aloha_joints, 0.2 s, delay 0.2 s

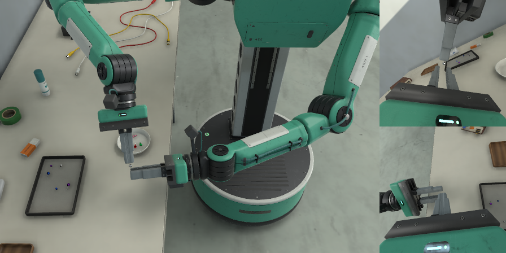R joints 68 87 -75 123 -117 50 35, 553 -425 128, 63 11 -77, 17 -98 0, 0. L joints 47 -17 -62 58 110 -20 64, 575 -411 95, 17 -99 0, -76 -13 -64, 18. Torso joints 574. Camera 1078 -269 830, -67 -1 -75, -2 100 0
[0.812, -0.298, -1.088, 1.012, 1.925, -0.343, 1.124, 0.16, 1.193, 1.518, -1.308, 2.151, -2.035, 0.874, 0.613, 0.00, 0.574]

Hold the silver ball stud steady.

[0.813, -0.297, -1.090, 1.014, 1.924, -0.342, 1.126, 0.16, 1.183, 1.497, -1.312, 2.143, -2.056, 0.872, 0.630, 0.00, 0.574]
